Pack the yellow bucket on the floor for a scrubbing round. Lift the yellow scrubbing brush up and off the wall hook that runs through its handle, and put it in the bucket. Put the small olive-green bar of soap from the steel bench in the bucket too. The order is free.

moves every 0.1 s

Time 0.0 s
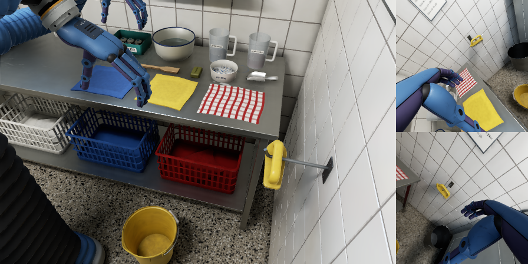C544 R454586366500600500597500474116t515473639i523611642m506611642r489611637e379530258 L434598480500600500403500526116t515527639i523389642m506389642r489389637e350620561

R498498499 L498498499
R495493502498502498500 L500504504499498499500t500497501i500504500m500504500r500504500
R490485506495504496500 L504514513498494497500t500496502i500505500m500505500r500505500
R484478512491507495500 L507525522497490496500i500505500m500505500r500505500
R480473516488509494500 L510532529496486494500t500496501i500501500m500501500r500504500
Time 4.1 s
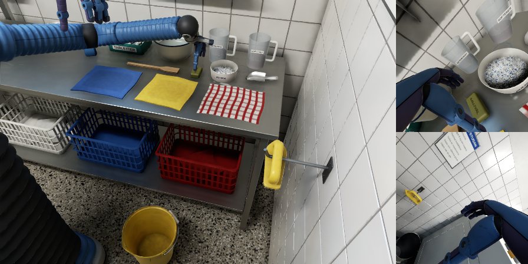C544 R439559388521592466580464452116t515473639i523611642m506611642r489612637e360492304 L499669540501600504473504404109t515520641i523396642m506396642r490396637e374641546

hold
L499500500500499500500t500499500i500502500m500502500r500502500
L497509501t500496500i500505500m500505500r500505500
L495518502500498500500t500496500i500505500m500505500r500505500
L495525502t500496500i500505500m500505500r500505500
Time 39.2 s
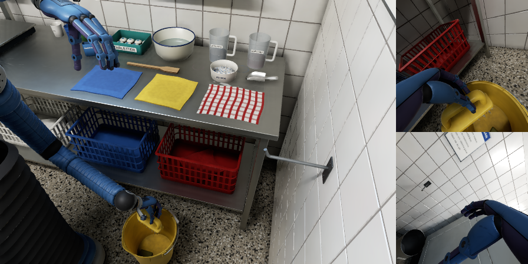C544 R438584388521592466580464452116t515473639i523611642m506611642r489612637e375528299 L445812416514597481441493419024t516480645i524442643m506441642r489441637e319748473

hold
Li497516494r500505498
L500498499
hold
L500505499
L500519499
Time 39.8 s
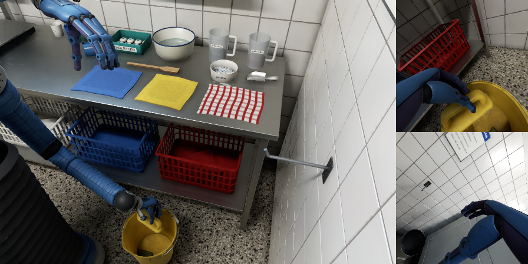C544 R438584388521592466580464452116t515473639i523611642m506611642r489612637e375528299 L445813415514597481441493419024t516480645i524441643m506441642r489441637e319748472

L500534498e504502493
L500545498e506502491
L500551499e508503489
L500553500e509503486
L500553500t501471498e511503484
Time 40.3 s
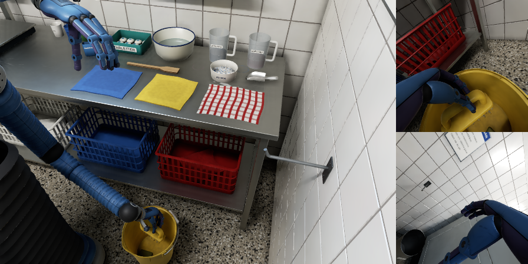C544 R438584388521592466580464452116t515473639i523611642m506611642r489612637e375529299 L446838415514597481441493419024t516480645i524441643m506441642r489441637e322750467

L499552499e513503482
L499552500e516503481
L499553500e524501487
L500550500e531499491
L500546501e529500486
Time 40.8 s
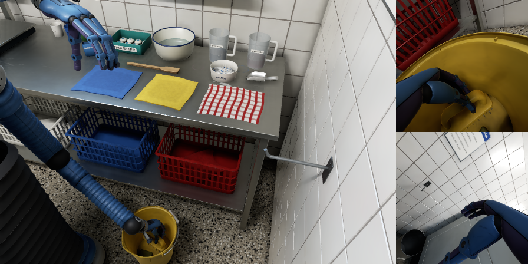C544 R438584388521592466580464452116t515473639i523611642m506611642r489612637e375528299 L446868414514597481441493419024t516480645i524441643m506441643r489441637e333751459

L499537500e522500481
L499525499
L500513501
hold
hold
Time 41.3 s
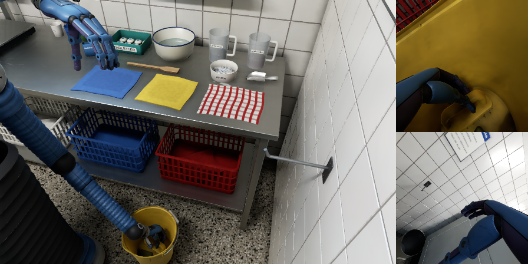C544 R438584388521592466580464452116t515473639i523611642m506611642r489612637e375528299 L445881415514597481441493419024t516480645i524441643m506441643r489441637e340751453

hold
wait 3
L501498500
hold
L501498500
hold
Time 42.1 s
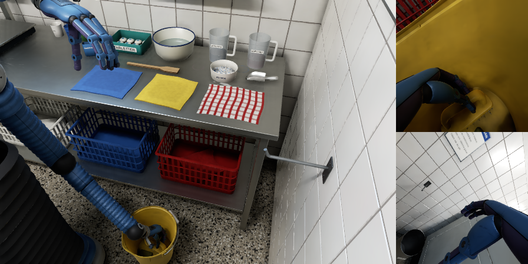C544 R438584388521592466580464452116t515473639i523611642m506611642r489612637e375528299 L446881415514597481441493419024t516480645i524441643m506441643r489441637e340751453

hold
Lt500478500i498513496m499506498r501504498
Lt500493500i499504499m500502499r500501499
Lt500501500i500499500m501500500r500499500
Lm501499500
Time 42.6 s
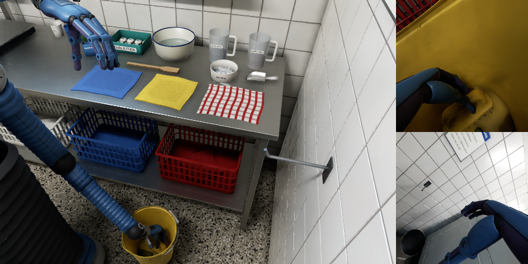C544 R438584388521592466580464452116t515473639i523611642m506611642r489612637e375528299 L446881415514597481441493419027t515482644i524440644m507440643r489440637e340751453

Lt500501500
Lt500501500i500499500m499499500r500499500
Lt500503500i500496500m499496500r500496500
Lt500507499i500492499m500492499r500492500
Lt500510499i500489498m500489499r500489500
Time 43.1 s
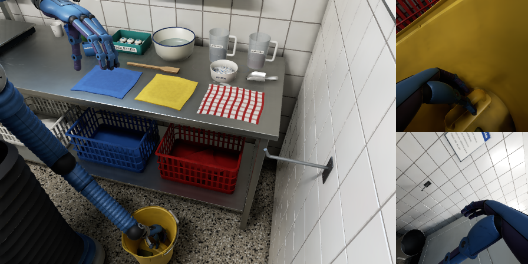C544 R438584388521592466580464452116t515473639i523611642m506611642r489612637e375528299 L446881415514597481441493419036t515485644i524434643m506434642r489434637e340751453

Lt500511499i500489499m500489500r500489500
Lt499508499m500493500
Lt499503500
Lt500499500
Lt500498500
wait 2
L500497500
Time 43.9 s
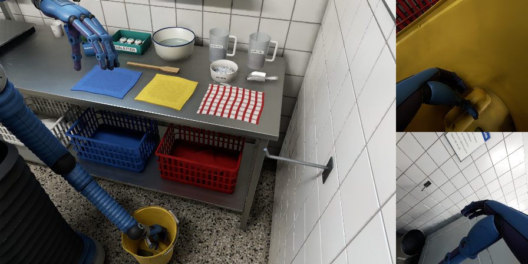C544 R438584388521592466580464452116t515473639i523611642m506611642r489612637e375528299 L446881415514597481441493419052t515492644i524425642m506425642r489425637e340751453

hold
L500495500
L499482500
L499466500
L499455500e482499523
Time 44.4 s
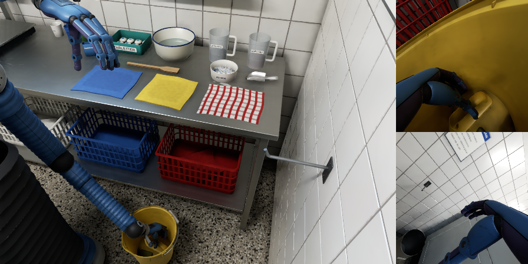C544 R439584388521592466580464452116t515473639i523611642m506611642r489612637e375528299 L446874415514597481441493419052t515492644i524425642m506425642r489425637e336751457

L501450500e484498524
L500449500e486497522
L500449500e487497520
L500448499e489497518
L500448500e491497516
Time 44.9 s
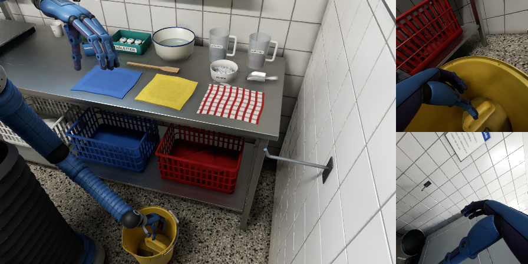C544 R438584388521592466580464452116t515473639i523611642m506611642r489612637e375529299 L446848415514597481441493419052t515492644i524425642m506425642r489425637e328749468

L501447500e493496515
L500448499e495496513
L499449499e497496512
L500449500e498497511
L500454500e500498509
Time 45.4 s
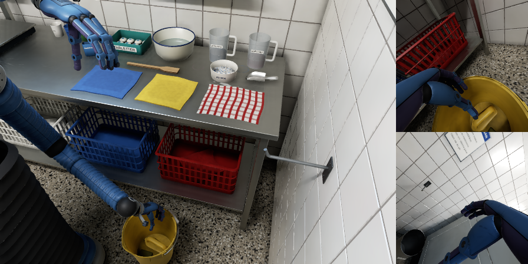C544 R438584388521592466580464452116t515473639i523611642m506611642r489612637e375528299 L446820415514597481441493419052t515492644i524425642m506425642r489425637e324747476

L500460500e501498507
L500470499e502498504
L500479499
L499489499
hold
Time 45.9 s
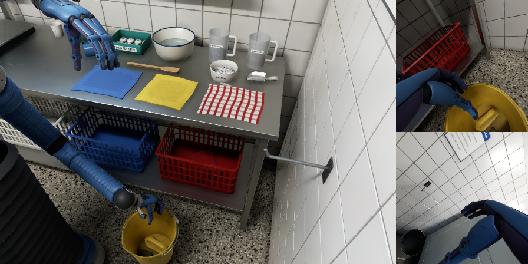C544 R438584388521592466580464452116t515473639i523611642m506611642r489612637e375528299 L446807414514597481441493419052t515492644i524425642m506425642r489425637e324746478

hold
hold
hold
hold
hold
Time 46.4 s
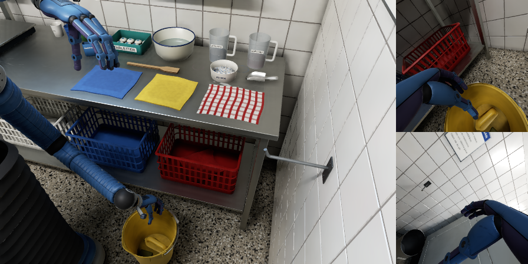C544 R438584388521592466580464452116t515473639i523611642m506611642r489612637e375528299 L446807414514597481441493419052t515492644i524425642m506425642r489425637e324746478

hold
hold
hold
hold
hold
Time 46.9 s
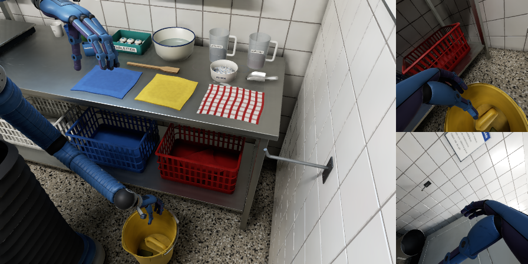C544 R438584388521592466580464452116t515473639i523611642m506611642r489612637e375528299 L446807414514597481441493419052t515492644i524425642m506425642r489425637e324746478

done
